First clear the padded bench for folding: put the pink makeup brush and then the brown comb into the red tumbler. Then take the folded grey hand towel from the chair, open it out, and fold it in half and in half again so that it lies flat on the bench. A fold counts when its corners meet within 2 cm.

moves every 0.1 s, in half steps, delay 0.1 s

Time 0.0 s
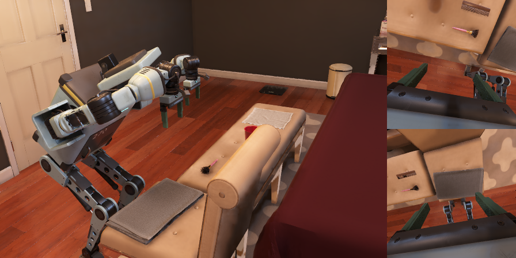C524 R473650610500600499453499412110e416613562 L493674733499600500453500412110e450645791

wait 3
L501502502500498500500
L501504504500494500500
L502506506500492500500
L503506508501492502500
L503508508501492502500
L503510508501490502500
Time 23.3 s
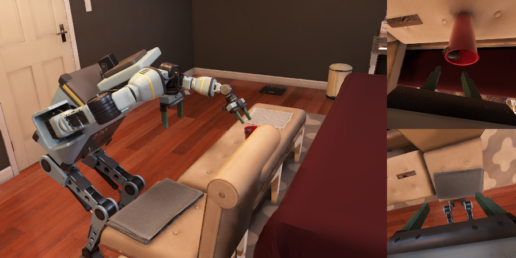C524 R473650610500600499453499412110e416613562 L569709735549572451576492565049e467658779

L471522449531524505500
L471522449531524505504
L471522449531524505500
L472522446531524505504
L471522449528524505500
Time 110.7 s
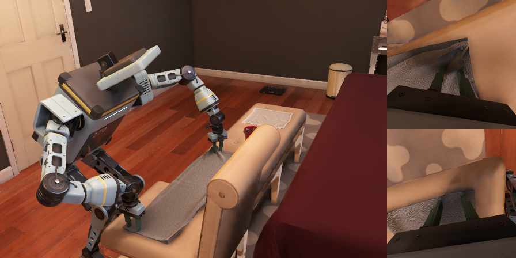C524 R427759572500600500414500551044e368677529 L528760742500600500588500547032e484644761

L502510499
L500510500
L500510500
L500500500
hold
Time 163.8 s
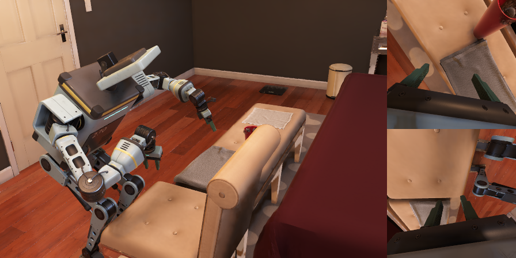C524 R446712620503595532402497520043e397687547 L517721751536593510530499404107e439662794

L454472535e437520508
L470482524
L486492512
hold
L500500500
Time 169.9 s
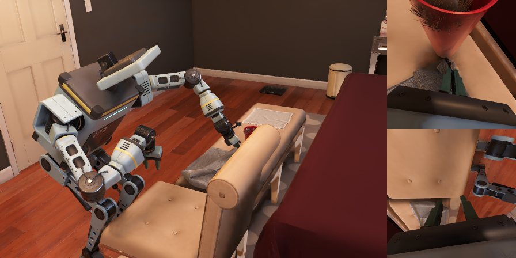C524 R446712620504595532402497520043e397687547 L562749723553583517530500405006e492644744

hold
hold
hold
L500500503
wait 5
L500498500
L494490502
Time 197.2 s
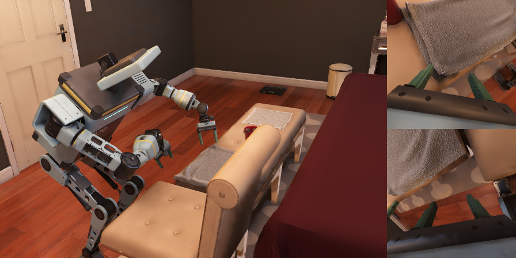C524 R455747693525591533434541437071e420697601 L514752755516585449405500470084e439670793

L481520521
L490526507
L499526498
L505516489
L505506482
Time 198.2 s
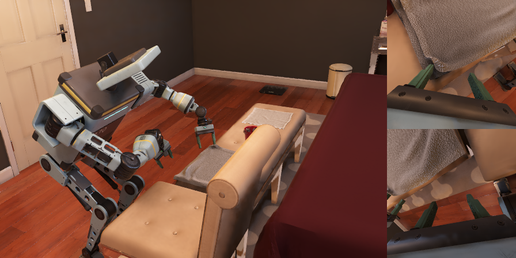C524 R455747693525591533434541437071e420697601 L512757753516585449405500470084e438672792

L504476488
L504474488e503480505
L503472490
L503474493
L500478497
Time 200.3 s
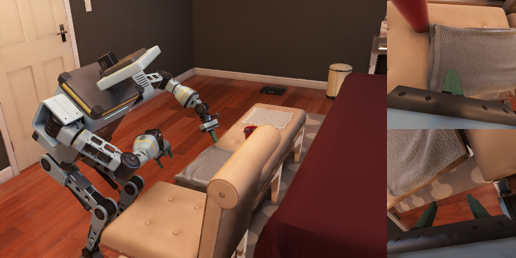C524 R455747693525591533434541437071e420697601 L527744740537584461430498429000e446659793

L535498473501466502500
L534500476501468502500
L536500475501468502500
Re499500498 L536500472501468502500e559474458
L539500472501466502500
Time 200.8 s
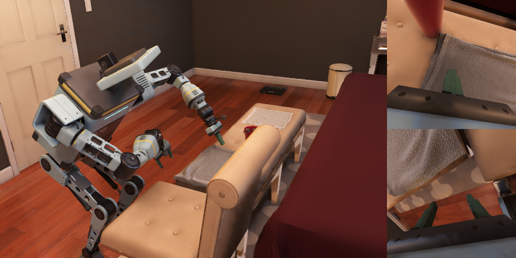C524 R455747693525591532434541437071e420697601 L535743734545585474452499412000e462648784

L538502473501466502500
L533500477500474500500
L518500485500484500500
L508500494500492500500
hold
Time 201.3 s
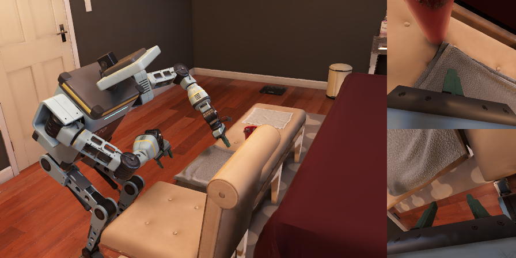C524 R455747693525591532434541437071e420697601 L544743727550586486475499403000e474645774

hold
hold
L504500499500494500500
L512504499499488498500
L521508495500478497500
L528510495500470497500
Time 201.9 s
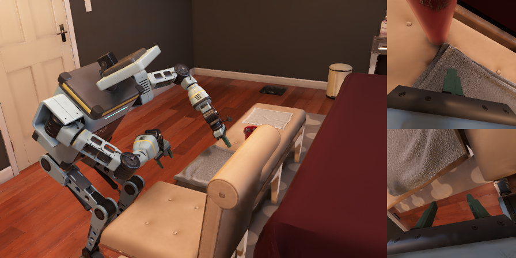C524 R455747693525591533434541437071e420697601 L545744727551585489480499402000e475646773

L531510492500466497500
L533510494500466497500
L530510494500466497500
L530510494500466497500
L528514495500468497500
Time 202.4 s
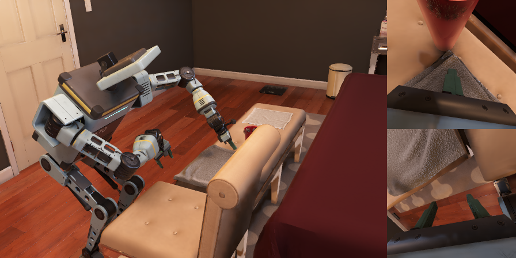C524 R455747693525591532434541437071e420697601 L553747725554584505510500400000e483648762

L525518494500470497500
L524526495500480497500
L520532498
L514532500
L510528497
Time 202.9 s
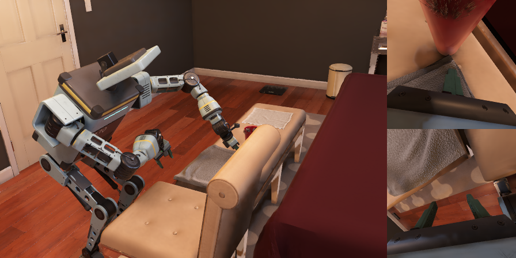C524 R455747693525591533434541437071e420697601 L560753724554583517531500405000e489652751

L506516498
hold
hold
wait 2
L501502502
L501506502
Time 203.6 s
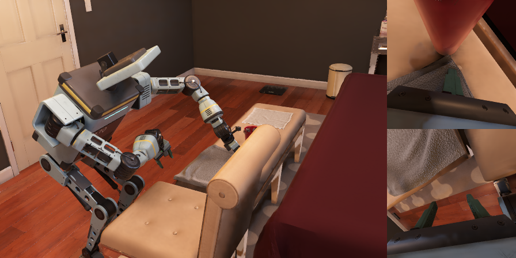C524 R455747693525591533434541437071e420697601 L561756724554583517530500405000e490655748

L500510500e505500489
L499512498e505498487
L499510498e503500490
L500510500
L500508500
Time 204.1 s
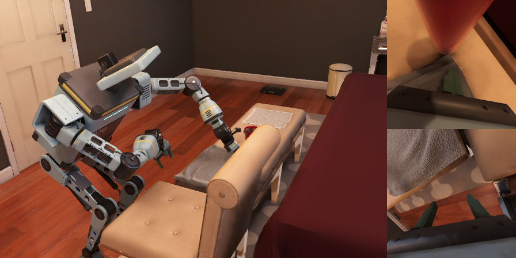C524 R455747693525591533434541437071e420697601 L561758724554582517530500405000e491655746

L500500500
hold
hold
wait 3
L502502503
L505502507
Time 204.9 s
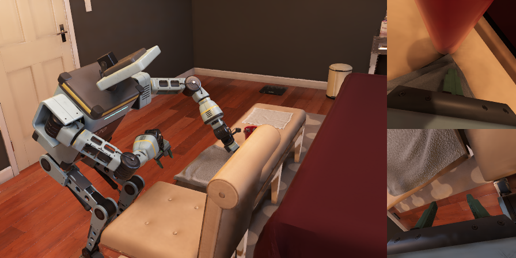C524 R455747693525591533434541437071e420697601 L561759724554582517530500405000e491655746

L506502513
L509498516
L508488514
L504474509
L498462504
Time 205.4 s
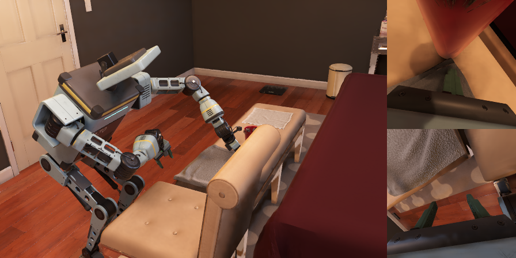C524 R455747693525591533434541437071e420697601 L563757727554583517530500405000e491655747

L492454499501502502518
L480456502499510506500
L468462503498520511537
L459470507499528513500
L455474505499532516531
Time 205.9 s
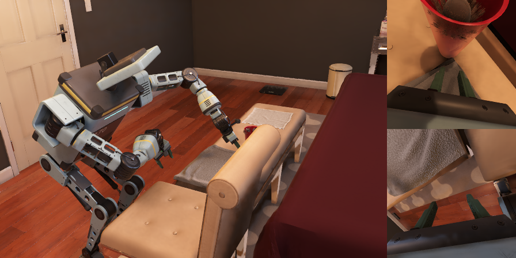C524 R455747693525591533434541437071e420697601 L558746728551585511520501402039e487647756

L453478509499532516500
L456478507499528516515
L466484504498522511500
L480490502500514507500
L490498503501508504500
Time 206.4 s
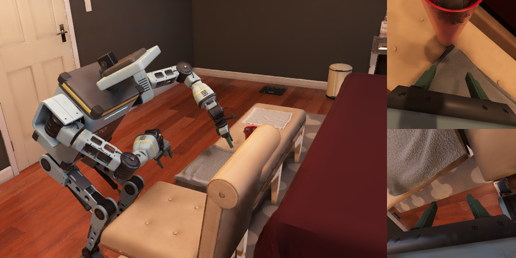C524 R455747693525591533434541437071e420697601 L548741729542591499497500400070e479641768

hold
hold
hold
R499490498500500500505 L487488502500498500506
R497478495500500500519 L470474506500498500520
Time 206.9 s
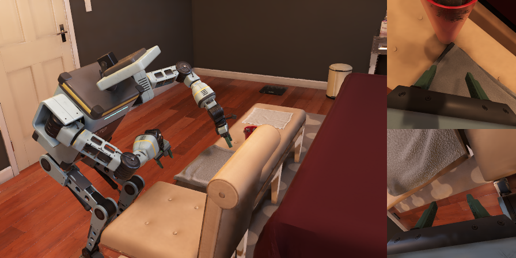C524 R455746693525591533434540437071e420697601 L546740730540592498493501400070e478641769

R491464491502500499500 L448454513
R489452488504500499516 L430442512500500500521
R487446485e510484476 L418436512
R485444482502498499506e513480476 L415438511500502503506
R481444477498496494500e510480476 L413444512497502510500e404578548
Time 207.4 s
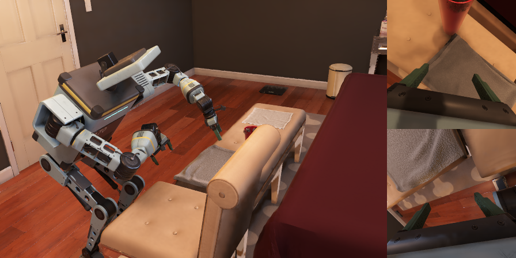C524 R452735690525590534434542438109e421695597 L529726732540592498494500400110e461647785

R479444471495496489500e510478476 L409448513494502519500
R477446467493496483500e512474475 L403452512492504527500
R475448464491494480500 L404456509490504531500
R472448461488492479500 L405460508491504533500
R475452461489494481500 L411466509490504531500
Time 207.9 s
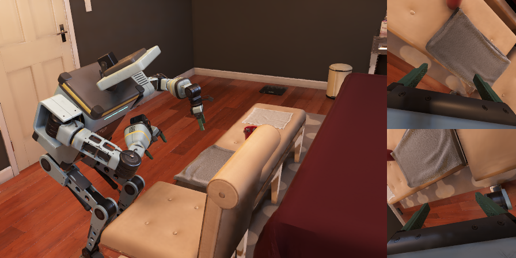C524 R446720681536588531444547432110e424688589 L504713735520597490492491401110e439664794

R482464471492496486500 L431474507493504525500
R490476483494498492500 L456484504494504516500
R496490491 L478494501499502508500
hold
R500500500500500500500 L500500500
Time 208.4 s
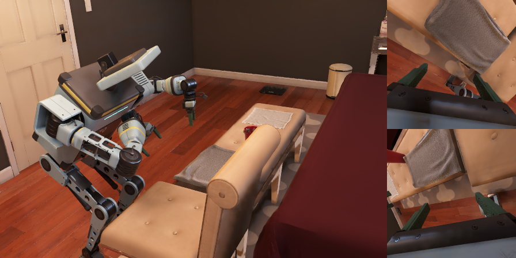C524 R443713676544586527450548428110e426684586 L491708736505599485491485401110e432669795

R500500500
hold
hold
hold
hold
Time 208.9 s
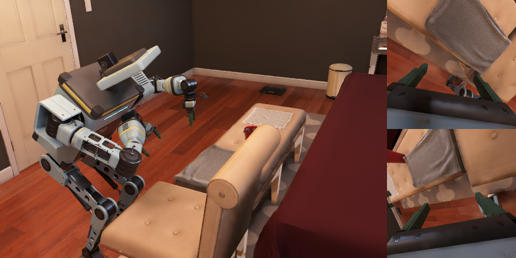C524 R442713676544586527450548428110e426684586 L491708736505599485491485401110e432669795

hold
hold
hold
hold
hold
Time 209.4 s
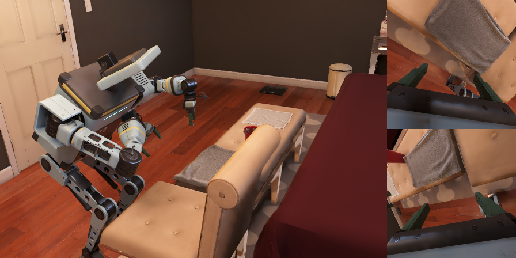C524 R443713676544586527450548428110e426684586 L491708736505599485492486401110e432669795

done
